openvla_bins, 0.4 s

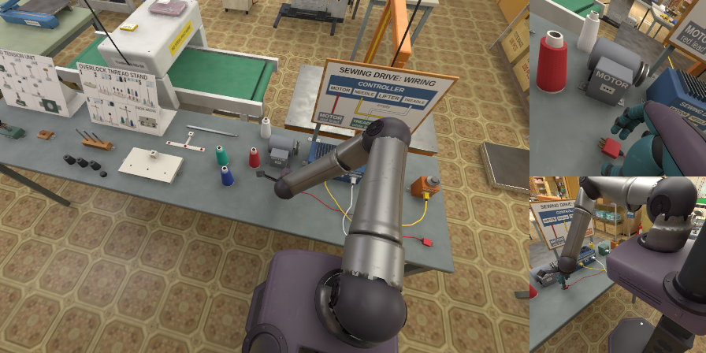R 70 33 1019, -16 43 89, 41 -79 46, 40, tips 15 20 124, 24 74 125, 6 75 125, -10 40 66, -21 39 59. Base. Camera 953, 0 -50 -86

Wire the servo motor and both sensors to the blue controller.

131 128 133 128 128 128 74 129 137 126 127 124 127 128 125 127 128 128 127 128 128 127 128 128 128
